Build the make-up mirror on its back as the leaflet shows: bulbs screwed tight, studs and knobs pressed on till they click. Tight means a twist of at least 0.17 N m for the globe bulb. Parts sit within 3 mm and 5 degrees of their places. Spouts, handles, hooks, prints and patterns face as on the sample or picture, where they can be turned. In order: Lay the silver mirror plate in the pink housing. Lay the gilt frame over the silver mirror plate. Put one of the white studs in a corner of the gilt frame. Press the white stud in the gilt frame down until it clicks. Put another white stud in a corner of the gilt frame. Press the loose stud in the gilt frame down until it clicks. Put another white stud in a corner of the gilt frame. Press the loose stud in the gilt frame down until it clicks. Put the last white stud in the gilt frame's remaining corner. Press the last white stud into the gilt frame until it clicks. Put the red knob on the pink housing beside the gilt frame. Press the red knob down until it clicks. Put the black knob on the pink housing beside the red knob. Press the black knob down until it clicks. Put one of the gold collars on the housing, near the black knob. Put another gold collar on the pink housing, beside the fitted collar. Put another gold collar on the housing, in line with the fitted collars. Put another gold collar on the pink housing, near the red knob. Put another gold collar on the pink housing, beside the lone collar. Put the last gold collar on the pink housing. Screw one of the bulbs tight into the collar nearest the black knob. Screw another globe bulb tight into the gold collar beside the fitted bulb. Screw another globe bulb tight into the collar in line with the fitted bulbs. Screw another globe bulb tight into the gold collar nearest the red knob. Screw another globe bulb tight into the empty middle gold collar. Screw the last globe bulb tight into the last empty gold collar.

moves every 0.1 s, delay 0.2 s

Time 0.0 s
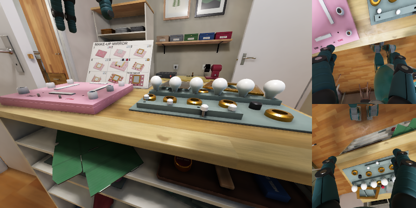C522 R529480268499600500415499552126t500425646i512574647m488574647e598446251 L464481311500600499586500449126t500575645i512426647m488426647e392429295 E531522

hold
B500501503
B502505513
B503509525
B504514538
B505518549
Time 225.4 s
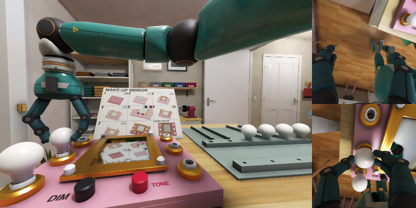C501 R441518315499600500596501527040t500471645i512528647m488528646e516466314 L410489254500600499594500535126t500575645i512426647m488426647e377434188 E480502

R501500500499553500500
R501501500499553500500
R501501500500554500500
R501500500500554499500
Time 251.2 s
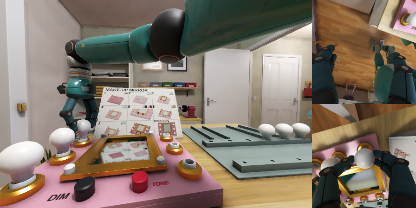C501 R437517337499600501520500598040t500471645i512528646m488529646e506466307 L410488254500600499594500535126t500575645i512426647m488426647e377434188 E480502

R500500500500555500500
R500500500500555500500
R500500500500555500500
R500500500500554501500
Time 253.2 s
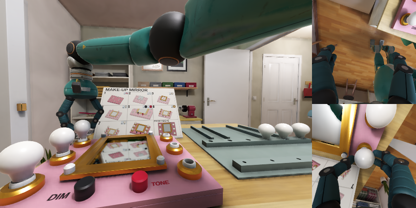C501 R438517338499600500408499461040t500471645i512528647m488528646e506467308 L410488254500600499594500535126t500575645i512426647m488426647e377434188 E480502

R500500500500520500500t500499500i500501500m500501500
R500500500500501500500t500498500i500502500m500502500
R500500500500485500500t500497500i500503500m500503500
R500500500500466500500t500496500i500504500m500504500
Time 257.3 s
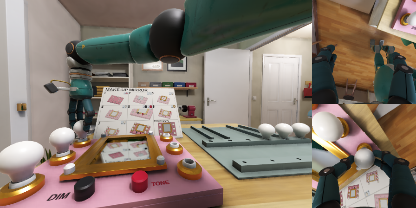C501 R438518337499600500417499556040t500471645i512528646m488528646e506466308 L410488254500600499594500535126t500575645i512426647m488426647e377434188 E480502

R500500500500551500500e499504500
R500500500500554500500
R500500500500554500500
R500500500500555500500
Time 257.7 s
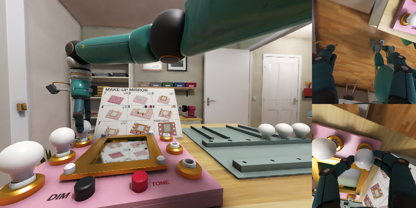C501 R437518337499600500464499593040t500471645i512528646m488528646e506466308 L410488254500600499594500535126t500575645i512426647m488426647e377434188 E480502

R500500500500555500500
R500500500500554500500
R500500500500554500500
R500500500500555500500
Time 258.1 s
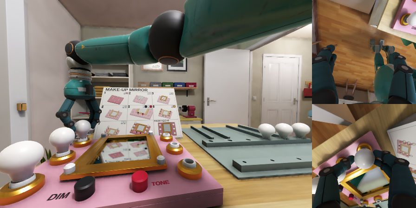C501 R437518337499600501544500590040t500471645i512528646m488528646e506466307 L410488254500600499594500535126t500575645i512426647m488426647e377434188 E480502

R500500500500555500500
R500500500500554501500
R500500500500554501500
R500500500500555500500
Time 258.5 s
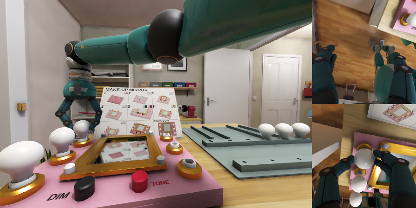C501 R437518338500600500596500529040t500471645i512528646m488528646e505466307 L410488254500600499594500535126t500575645i512426647m488426647e377434188 E480502

R500500500500555500500
R500500500500555500500
R500500500500554501500
R500500500500554501500
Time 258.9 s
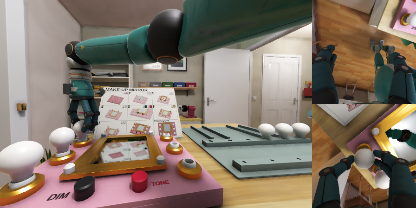C501 R437518338500600501586500450040t500471645i512528646m488528646e505466307 L410488254500600499594500535126t500575645i512426647m488426647e377434188 E480502

R500500500500555500500
R500500500500555500500
R500500500500554500500
R500500500500554500500
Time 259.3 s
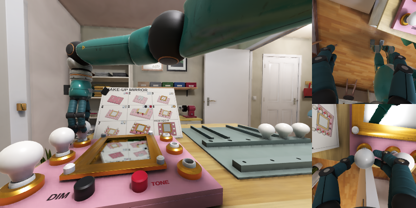C501 R437518338500600500522500402040t500471645i512528646m488528646e506467307 L410488254500600499594500535126t500575645i512426647m488426647e377434188 E480502

R500500500500555500500
R500500500500555500500e502504500
R500500500500555500500
R500500500501554500500
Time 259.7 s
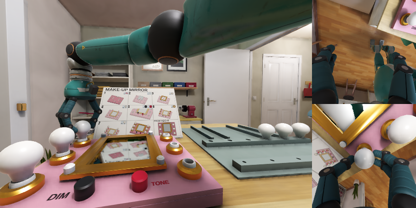C501 R438518338500600500444500417040t500471645i512528646m488528646e506467307 L410488254500600499594500535126t500575645i512426647m488426647e377434188 E480502

R500500500501552500500
R500500500500541500500
R500500500500526500500
R500500500500513500500
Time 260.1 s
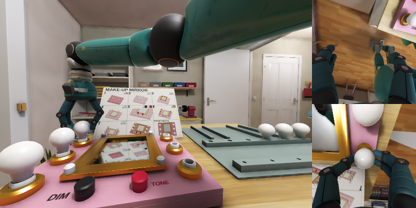C501 R438518338500600500401500483040t500471645i512528646m488528646e506468308 L410488254500600499594500535126t500575645i512426647m488426647e377434188 E480502

hold
R500500502500502500500
hold
hold
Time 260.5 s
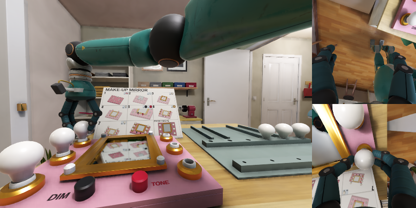C501 R438518337500600500400500506040t500471645i512527646m488529646e506468308 L410488254500600499594500535126t500575645i512426647m488426647e377434188 E480502

R500499502t500511498i500493499m500491499
R500498502500500500500t500504500i500498500m500497500
R500498502500493500500t500499500i500501500m500501500
R500497502501483500500t500498500i500502500m500502500
R501497501501468500500t500497499i500503499m500503499
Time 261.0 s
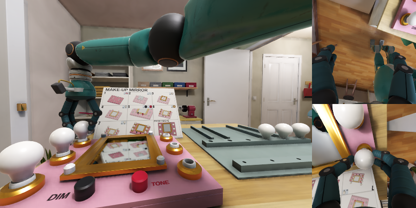C501 R438518337500600500400500505042t500470646i512527647m488529647e506468308 L410488254500600499594500535126t500575645i512426647m488426647e377434188 E480502

R501498500500457500500t500497500i500503500m500504500
R500499500499452500500t500498500m500503500
R500498500500451500500i500503500
R500498499500451500500t500499500i500503500
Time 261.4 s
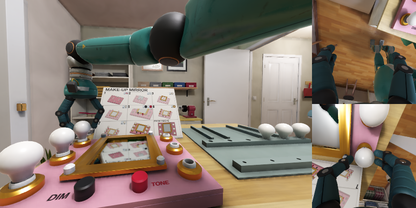C501 R438517338499600500411500455048t500466645i512531646m488532646e506467308 L410488254500600499594500535126t500575645i512426647m488426647e377434188 E480502

R500498500500451500500m500501500
R500498500500450500500t500498500
R500498500500450500500
R500498500500451500500t500499500
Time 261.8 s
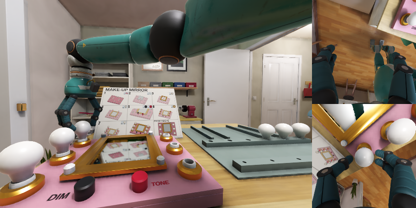C501 R438516338499600500464500407051t500466645i512534646m488534646e506466308 L410488254500600499594500535126t500575645i512426647m488426647e377434188 E480502

R499498500500453500500
R499498500500460500500
R501497500500470500500
R504492500500483500500
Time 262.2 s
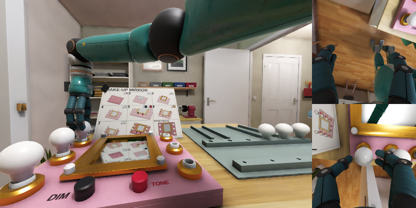C501 R438515338499600500534500406052t500465645i512534646m488534646e506465307 L410488254500600499594500535126t500575645i512426647m488426647e377434188 E480502

R509487500500492500500t500499500i500502500m500502500
R519485501500492500500
R531486502500489500500
R541488503500486500500
